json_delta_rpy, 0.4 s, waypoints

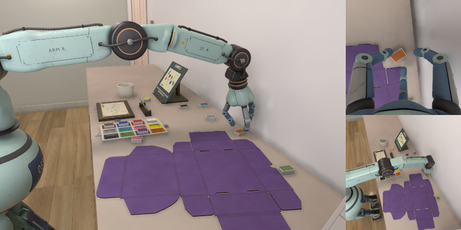R 750 12 44, 24 8 -97, 74 -66 13, 52, tips 0 -34 147, 30 17 147, -30 17 146. Base. Camera 242 -783 418, 27 90 -35, 96 -29 0

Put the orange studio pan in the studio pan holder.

{"arm": {"position": {"x": 2.1, "y": 2.1, "z": -20.8}, "rotation": {"roll": 0.3, "pitch": 0.2, "yaw": 0.2}, "grip": 0.31, "thumb": {"thumb_x": 0.0, "thumb_y": 4.6, "thumb_z": -0.3}, "index": {"index_x": -4.4, "index_y": -2.7, "index_z": -0.6}, "middle": {"middle_x": 4.5, "middle_y": -2.9, "middle_z": -0.3}}, "base": {"forward": -0.7, "left": -0.2, "turn_left": 0.0}}
